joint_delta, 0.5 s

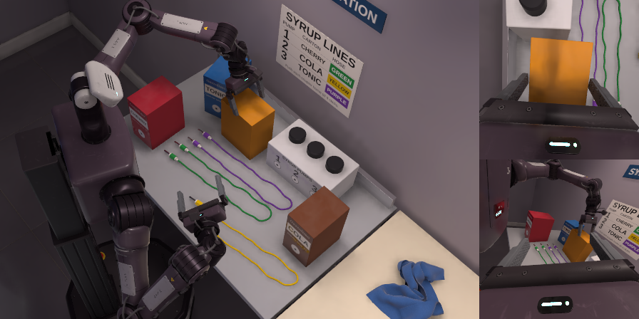R joints -17 33 62 144 -84 55 -142, 274 -190 335, 20 98 -7, 89 -16 42, 110. L joints 115 41 -109 88 -67 25 -109, 573 153 211, 14 -32 -94, -94 -33 -3, 110. Torso joints 697. Base. Camera 20 -1035 1704, 24 53 -81, 93 -38 2

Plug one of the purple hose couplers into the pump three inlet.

R502500502501500501503500 L486498496495504506498500 B500500500
